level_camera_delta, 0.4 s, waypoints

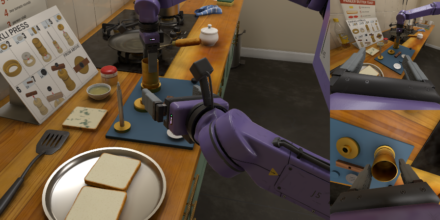R -55 508 1073, 0 100 0, -26 0 97, 69. L 12 329 555, -38 17 91, 92 13 36, 94. Base. Camera 616, 0 55 84, 100 1 0

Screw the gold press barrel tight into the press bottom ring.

R500500500500383500500 L500500500 B500500500
